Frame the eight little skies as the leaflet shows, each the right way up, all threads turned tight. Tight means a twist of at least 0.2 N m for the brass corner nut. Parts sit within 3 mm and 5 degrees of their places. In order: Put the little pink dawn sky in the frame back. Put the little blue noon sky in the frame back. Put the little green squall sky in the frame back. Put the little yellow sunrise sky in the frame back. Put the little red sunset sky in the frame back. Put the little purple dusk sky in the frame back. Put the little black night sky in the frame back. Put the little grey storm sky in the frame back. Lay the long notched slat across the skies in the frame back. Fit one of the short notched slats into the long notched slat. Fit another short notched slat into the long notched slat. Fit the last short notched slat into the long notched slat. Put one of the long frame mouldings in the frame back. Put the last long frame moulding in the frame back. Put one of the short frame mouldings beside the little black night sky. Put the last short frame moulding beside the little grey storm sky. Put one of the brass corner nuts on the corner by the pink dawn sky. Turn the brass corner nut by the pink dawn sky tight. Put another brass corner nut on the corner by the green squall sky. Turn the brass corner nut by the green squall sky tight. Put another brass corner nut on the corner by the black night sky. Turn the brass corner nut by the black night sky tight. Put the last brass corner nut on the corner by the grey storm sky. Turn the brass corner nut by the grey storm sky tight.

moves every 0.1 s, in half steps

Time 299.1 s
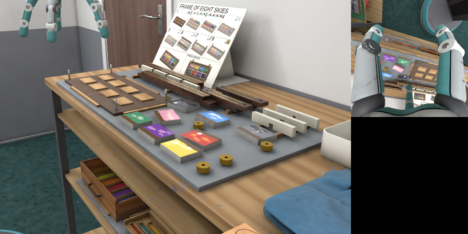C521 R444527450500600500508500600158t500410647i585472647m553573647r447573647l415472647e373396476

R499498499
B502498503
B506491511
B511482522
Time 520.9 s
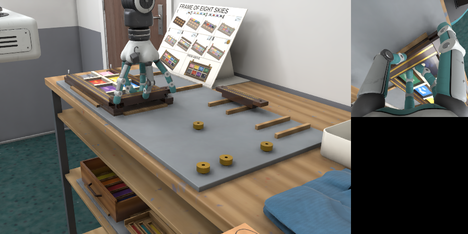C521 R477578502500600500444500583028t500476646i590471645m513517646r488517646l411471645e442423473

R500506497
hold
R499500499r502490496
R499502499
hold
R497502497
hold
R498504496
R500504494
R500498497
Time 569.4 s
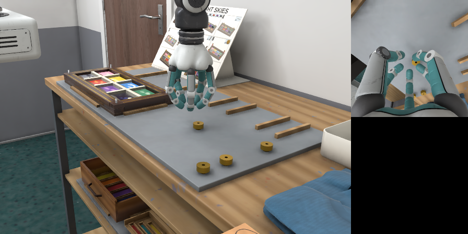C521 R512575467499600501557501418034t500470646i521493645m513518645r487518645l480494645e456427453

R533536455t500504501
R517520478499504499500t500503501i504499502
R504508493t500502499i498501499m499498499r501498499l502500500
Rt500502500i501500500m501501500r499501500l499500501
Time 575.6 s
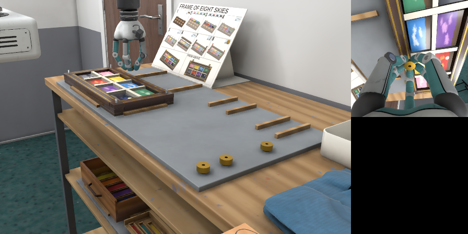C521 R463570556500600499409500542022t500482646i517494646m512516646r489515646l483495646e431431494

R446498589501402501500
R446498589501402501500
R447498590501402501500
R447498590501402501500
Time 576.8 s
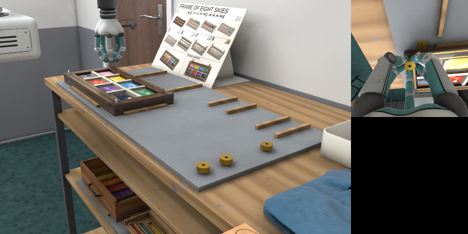C521 R439573597500600500456500410022t500482646i517494646m512516646r489515646l483495646e419453515

hold
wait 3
R501498496
hold
R500496494
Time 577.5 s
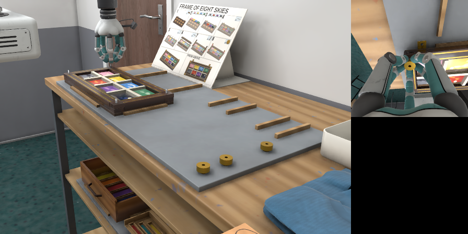C521 R440573597500600500455500411022t500482646i517494646m512516646r489515646l483495646e419452515

Rt501510495m491489493r507487493l511506494
hold
hold
hold
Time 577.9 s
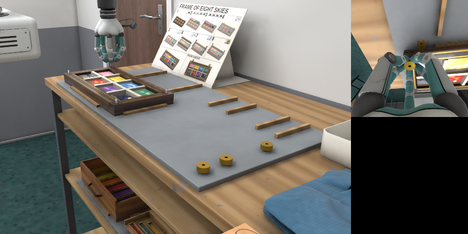C521 R440573596500600500455500411022t500482646i517495646m511516646r489515647l483494646e419452514

R499500499
R497504497
R498506496
R500506497
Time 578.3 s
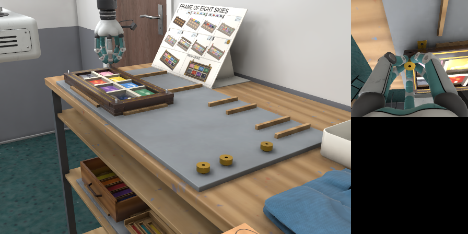C521 R439574596500600500455500411022t500482646i517495646m511516646r489515647l483494646e419453515

R500506497
R500508497
R500510497t501510495i487503493m493488493r508488492
R501506499
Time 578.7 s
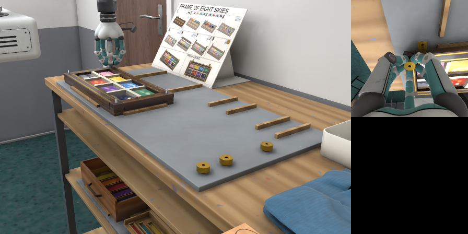C521 R439576597500600500455500411022t500482646i517495646m511516646r489515647l483495646e419454515

R500504497
R500502497
hold
hold
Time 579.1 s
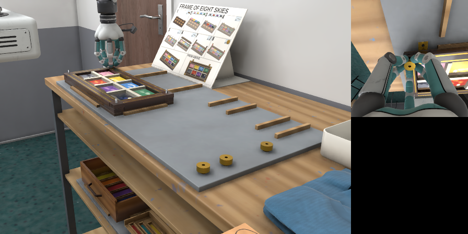C521 R439577597500600500455500411022t500483646i517495646m511516646r489516646l483495646e419455516

R500500497500544500500t501514492i481505489m489483489r513482487l518508489
R501500496500586500500t501519489i476507484m486478484r516477482l524510484
R501500496500602500500m485478484l524509484
R501498496500604500500t501518489
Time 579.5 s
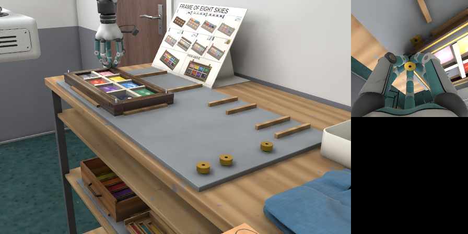C521 R439577597500600500413500451021t500483646i516494646m511516646r490516646l484496646e419455516

R500498494500606500500t501518489r514476482l523508484
R498498496500606500500
R498498496499604499500
R498498496499604499500
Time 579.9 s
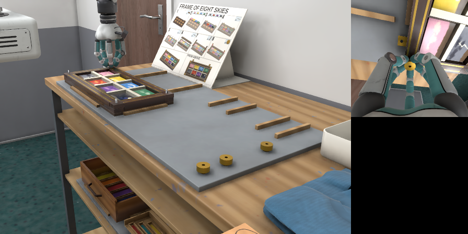C521 R439577596500600500404500527021t500483646i516494646m511516646r490516646l484496646e419454516

R498498496500604500500
R498498496501604499500
R497498497501604499500
R497498497500604500500t501518489i476509484r513476483l523507485
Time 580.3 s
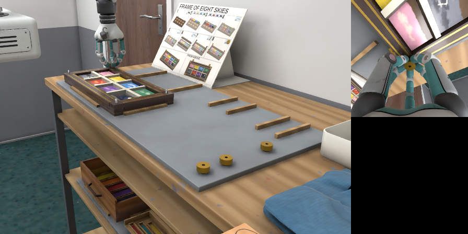C521 R439577596501600500451501587021t500483646i516494646m511516646r490516646l484495646e419454516

R497498497501606501500
R499498499500606500500
R499498499500604500500
R499498499500604500500t501518489l523509485
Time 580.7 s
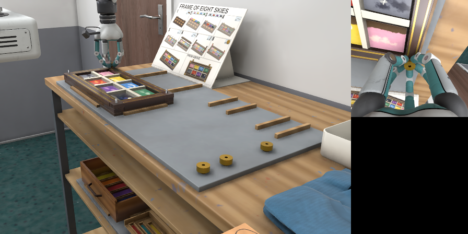C521 R439577596500600499526501597020t500483646i517495646m511516646r489515646l484494646e419455516

R499498499501604499500
R499498499501604499500
R499498499503604500500t501519489l523510484
R500498500501606501500
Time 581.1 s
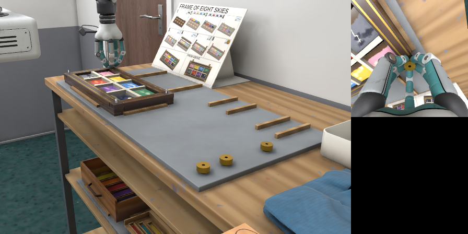C521 R439577596500600500586500550020t500483646i516495646m511516646r489515646l484494646e419454516

R500498500500606500500
R500498500500604500500
R500498500501604499500
R500498500501604499500
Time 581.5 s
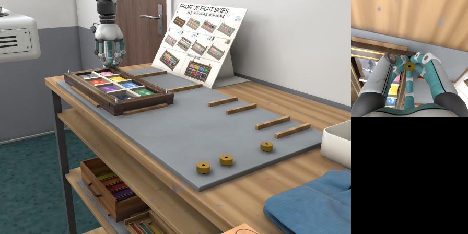C521 R439577596500600500597500475020t500483646i516495646m511516646r489515646l484494646e419455516

R500498500501604499500
R503498500501604499500
R503498500501604499500
R501500499501606499500t500511494i486504492m492487492r508487492l513506492
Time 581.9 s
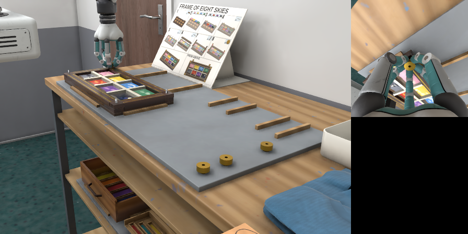C521 R439577597500600500551500414021t500483646i516495646m511516646r489515646l484494646e419455516

R501498499503606500500t500501499i499500499m499499499r501499499l501501499
R503498497500594500500t500499500i501500500m500501500r499500500l499500500
R503500497500556500500t500499500
R500500497500520500500i501500500m500500499r500500499l500499500
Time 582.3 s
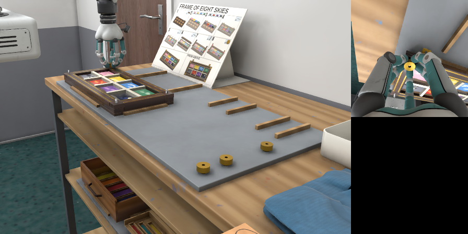C521 R439577597500600500499500400025t500481647i518495646m511518646r488517647l481494647e419455516

Rt500499500m501500500
Rt500496500i504499500m503503500r498503500l497498500
Rt500494499i505498500m504504500r497503500l495498499
R500498497501492499500r496504500l495498499
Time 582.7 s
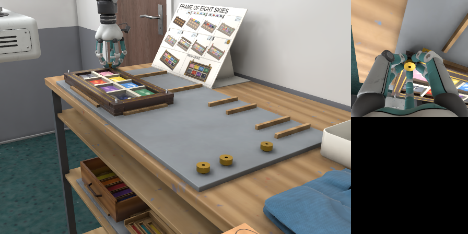C521 R439577597500600500499500400032t500477646i521493646m514520646r486520646l479493646e419455516

R500496497500456500500t500498500m501501500r498501500l497499500
R500496497500418500500m500499501
R500498497500400500500r501499501
R497498497500396500500r501499500
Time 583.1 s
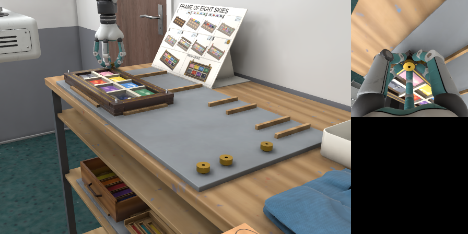C521 R439577597500600500556500417034t500476646i523492646m515520647r485520647l476492646e419455516

R497496497500396500500
R498496496500396500500
R500498497500396500500
R500498497500394500500
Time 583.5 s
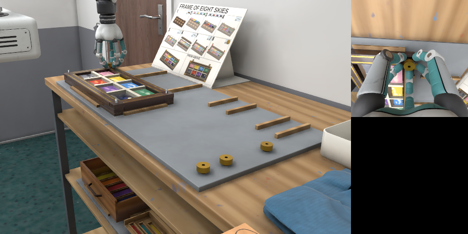C521 R439577597501600500598499480033t500476646i523492646m515520647r486520646l476492646e419455516

R500498497499394501500
R498496496499396501500
R498498496500396500500
R500496497501396501500
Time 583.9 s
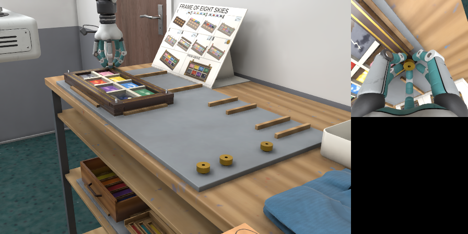C521 R439577596500600500583500555033t500476646i523492646m515520647r486520646l476492646e419455516

R500496497500396500500
R501498496500396500500
R498498496500396500500
R500498497500396500500
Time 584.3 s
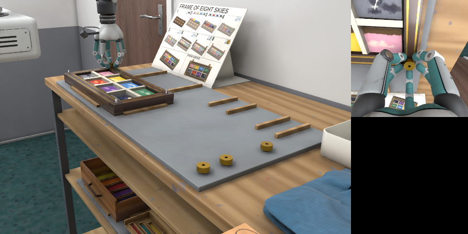C521 R439577596500600500521500598033t500476646i523492646m515520647r486520646l476492646e419455516

R500496497500396500500
R500498497500396500500
R500498497500396500500
R500498497500396500500
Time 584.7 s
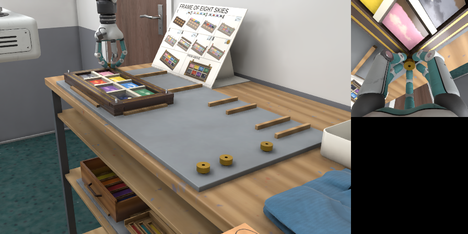C521 R439577596500600500446500584033t500476646i523492646m515520647r486520646l476492646e419455516

R500496497500396500500
R500496497500396500500
R500496497500396500500
R500498497500396500500
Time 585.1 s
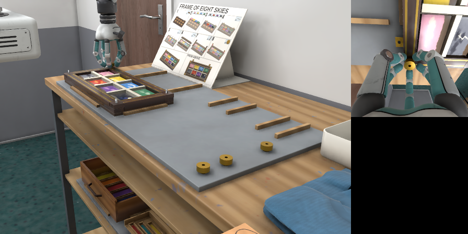C521 R439577596500600500402500522033t500476646i523492646m515520647r486520646l476492646e419454516

R500498497500396500500
R500498497500396500500
R499496499500394500500
R499498499500394500500t500503500i498501500m498497499r502498500l502501500
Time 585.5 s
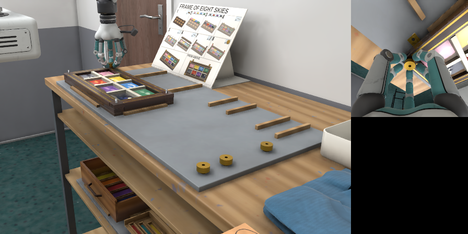C521 R439577597500600500415500447033t500476646i523492646m515520647r486520646l476492646e419455516

R500498497500396500500t500505500i496501500m496495499r503496500l504502500
R500498497500406500500m497496500l504502500
R500496497500444500500t500505500i496501500m497496500r503496500l505502500
R500496497501480501500t500505500i496501500m499498500r503496500l505502500
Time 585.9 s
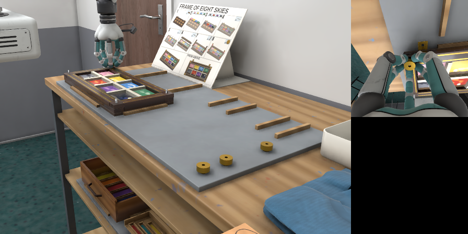C521 R439577596500600500455500411024t500481647i520493646m512516647r488516647l481494647e419455516

Rt500505500i496501500m500500499r501500500l505501500
Rt500504498i495502498m496494497r504495497l506502497
R498498496500512500500t500510494i486505492m490486491r510486491l515505491
R498498496500548500500t500513491i482506488m487482488r513482487l519506487
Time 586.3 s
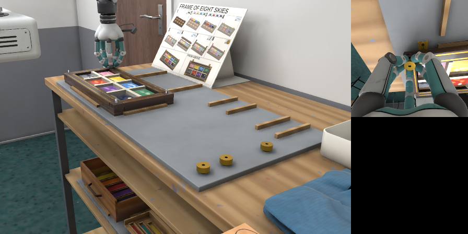C521 R439577596500600500449500414021t500483647i518494646m512515646r489515647l482495647e419455516

R500498497500584500500l518506488
R500496497500602500500t500514492i481506488m486484488l519506488
R500496497500604500500t500515491i479507486m485482486r514481485l521506486
R500496497501604499500t500517490i477508485m483480484r515480484l524507484
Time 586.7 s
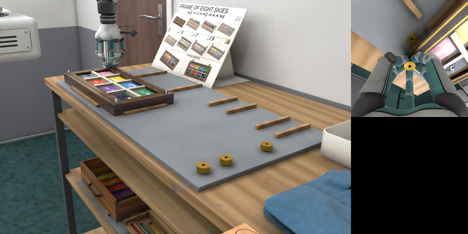C521 R439577596500600500404500471020t500483646i518494646m512514646r489514646l483495646e419455516

R500496497501604499500i476508484r516479483
R500496497500606500500
R500496497500606500500t500517489
R499496499500604500500
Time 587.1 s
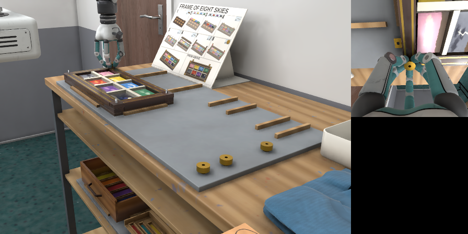C521 R439577596500600500412500547019t500483646i518495646m512514646r490514646l483495646e419455516

R499496499500604500500
R499496499500604500500m482481484
R499496499500604500500
R499496499500604500500
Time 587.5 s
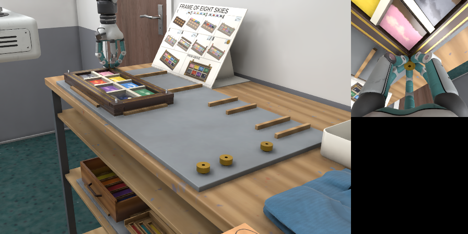C521 R439577596500600500470500595019t500483646i518494646m512514646r489514646l483494646e419455516

R500496497501606499500
R499496499501606499500
R499496499500604500500
R500496500500604500500
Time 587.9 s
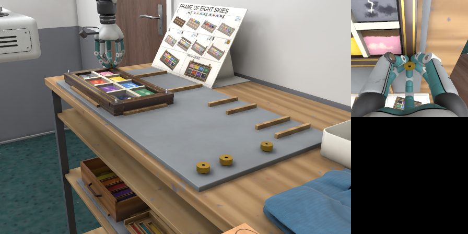C521 R439577596500600500546500589019t500483646i517494646m511514646r489514646l483494646e419455516

R501496499500604500500
R500496497501604499500i476507484m482482484
R501496499501604499500
R500496500500604500500
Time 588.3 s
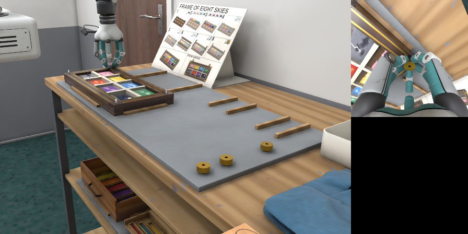C521 R439577596500600500595500531019t500483646i517494646m511514646r489514646l483494646e419455516

R501496499501606501500
R501496499501606499500
R500496497501604499500
R500496497500604500500
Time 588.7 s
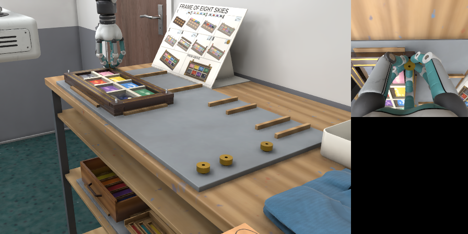C521 R439577596500600500589500455019t500483646i517494646m511514646r489514646l483494646e419455516

R501496499501604501500
R500496497500604500500
R500496497501606499500t500509495i487503493m490491493r509490493l513504493
R500496497501606499500t500501500i499500500m500499500r500499500l501500500
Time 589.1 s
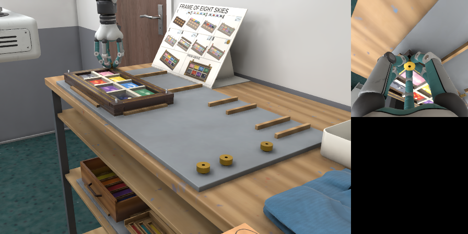C521 R439577596500600500531500405020t500483646i517494646m511514646r489514646l482494646e419455516

R500496497500592500500t500499500i501500500m501500500r500501500l499500500
R500496497500552500500m500501500
Rt500499499i500500499m500501499r500500499l500500499
Ri501500499l500499499
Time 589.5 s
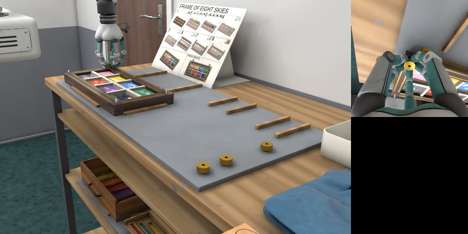C521 R439577596500600500499500400024t500480646i519494646m513516646r488516647l480494647e419455516

R500498497500500500500t500497499i504499499m501503499r498502499l498498499
Rt500497500i503499500l497498500
R500498497500488500500m501502500r498502499l498499500
R500498497500448500500r499502501
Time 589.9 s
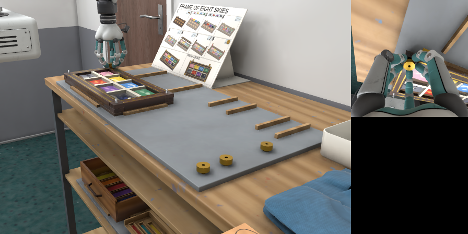C521 R439577596500600500507500400029t500478646i522493646m513518646r486518646l478492646e419455516

R498498496500412500500t500499501i501500501m501501501r499502501
R498496496500398500500t500498501
R500496497500396500500m501501501l499500501
R500498497500396500500
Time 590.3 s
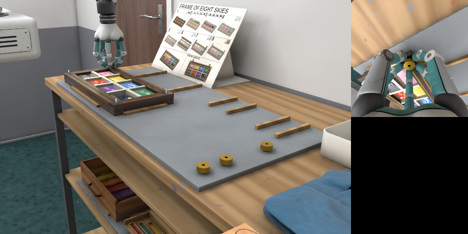C521 R439577596501600500574499432032t500476647i523493646m514519647r485519647l477492647e419455516

R500498497500396500500m500501500l499500500
R500498497500396500500
R500496497499396501500
R500498497499396501500
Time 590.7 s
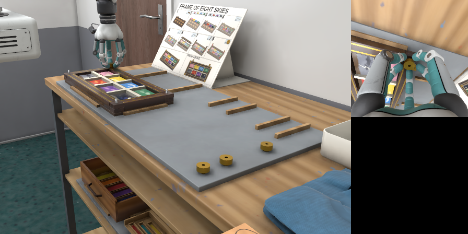C521 R439577596500600499600500503033t500476647i523493646m514520646r485519647l477492646e419455516

R500498497501396501500
R500498497501396501500
R500496497500396500500
R499496499500394500500
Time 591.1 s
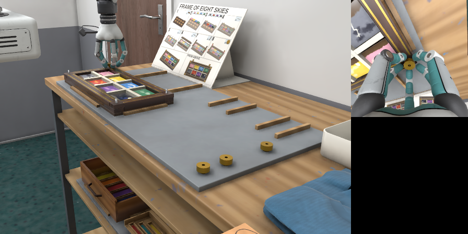C521 R439577596500600500569500573033t500476647i523493646m514520646r485519647l477492646e419455516

R497498497500394500500
R498498496500396500500
R500498497500396500500
R500496497500396500500
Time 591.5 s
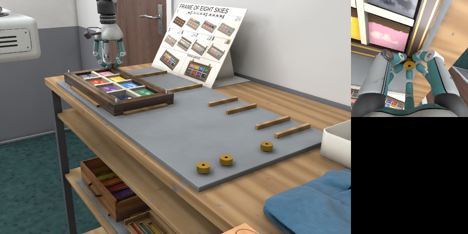C521 R439577596500600500497500600033t500476647i523493646m514520646r485519647l477492646e419455516

R500498497500396500500
R500498497500396500500
R500498497500396500500
R500496497500396500500
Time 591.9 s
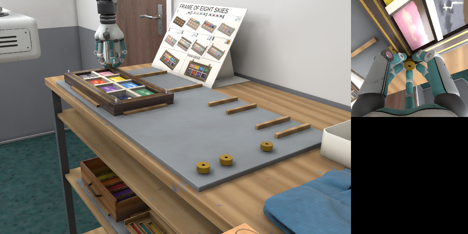C521 R439577596500600500428500569033t500476647i523493646m514520646r485519647l477492646e419455516

R500496497500396500500
R499498499500396500500
R499498499500396500500
R500498497500396500500
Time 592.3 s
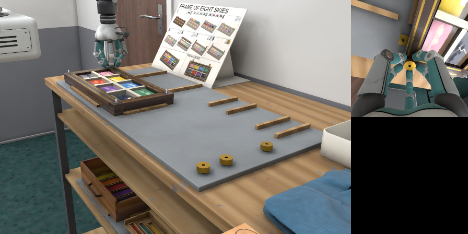C521 R439577597500600499400500499033t500476647i523493646m514520646r485519647l477492646e419455516

R500496497500396500500
R500496497500396500500r501500500
R500496497501396501500t500504500i497501500m498497500r503497500l503501500
R498498496501394501500t500505500i496501500m497496500r503496500l504502500
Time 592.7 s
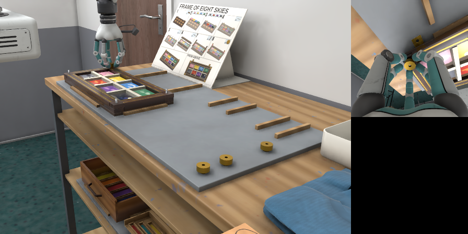C521 R439577596500600500430500429030t500477647i522493647m514519647r487518647l478492646e419455516

R498498496500412500500t500505500i496501500r503496500
R500498497500452500500t500505500i495501500m497496500r503496500l504502500
Rt500503500i495502500m497496500r501500500l504501500
R500498497t500500499i495502500m500499500l504501500
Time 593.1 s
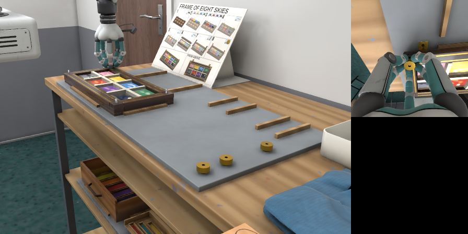C521 R439577596500600500455500411024t500481647i518494647m511516648r487517648l481494647e419455516

Rt500503498i497501498m498496498r504496498l503501499
R500498497500516500500t500511494i487504492m492488492r510487492l512504493
R500498497501556499500t500518491i478507485m486480485r516479485l521507486
R500498497501590499500t500520489i474509482m484477482r517476482l525507483
